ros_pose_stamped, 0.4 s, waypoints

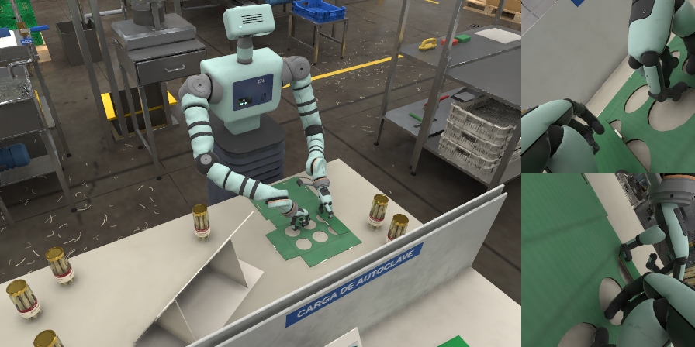R 542 -42 -1, 21 0 -98, 0 100 0, 6, tips 14 26 91, 15 50 92, 5 38 53. L 549 68 17, 33 -7 -94, -92 20 -34, 31, tips 14 -10 91, 13 -70 92, 5 -36 62. Base. Camera 1389 -705 1088, -69 39 -61, 50 87 0
right_pose: {position: {x: 0.5423, y: -0.0418, z: -0.0010}, orientation: {x: -0.001, y: 0.995, z: 0.000, w: 0.104}}
right_gripper: {position: 0.0057}
right_thumb: {thumb_x: 0.0141, thumb_y: 0.0255, thumb_z: 0.0909}
right_index: {index_x: 0.0153, index_y: 0.0502, index_z: 0.0918}
right_middle: {middle_x: 0.0051, middle_y: 0.0375, middle_z: 0.0532}
left_pose: {position: {x: 0.5493, y: 0.0683, z: 0.0167}, orientation: {x: -0.619, y: 0.767, z: -0.135, w: 0.107}}
left_gripper: {position: 0.0308}
left_thumb: {thumb_x: 0.0141, thumb_y: -0.0097, thumb_z: 0.0908}
left_index: {index_x: 0.0127, index_y: -0.0697, index_z: 0.0917}
left_middle: {middle_x: 0.0054, middle_y: -0.0365, middle_z: 0.0621}
base: {forward: 0.0000, left: 0.0000, turn_left: 0.000}

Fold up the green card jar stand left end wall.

right_pose: {position: {x: 0.5423, y: -0.0415, z: -0.0033}, orientation: {x: -0.001, y: 0.995, z: 0.001, w: 0.104}}
right_gripper: {position: 0.0000}
right_thumb: {thumb_x: 0.0173, thumb_y: 0.0485, thumb_z: 0.0762}
right_index: {index_x: 0.0197, index_y: 0.0295, index_z: 0.0761}
right_middle: {middle_x: 0.0051, middle_y: 0.0376, middle_z: 0.0531}
left_pose: {position: {x: 0.5495, y: 0.0681, z: 0.0151}, orientation: {x: -0.619, y: 0.766, z: -0.134, w: 0.108}}
left_gripper: {position: 0.0340}
left_thumb: {thumb_x: 0.0120, thumb_y: -0.0064, thumb_z: 0.0911}
left_index: {index_x: 0.0127, index_y: -0.0699, index_z: 0.0918}
left_middle: {middle_x: 0.0047, middle_y: -0.0364, middle_z: 0.0622}
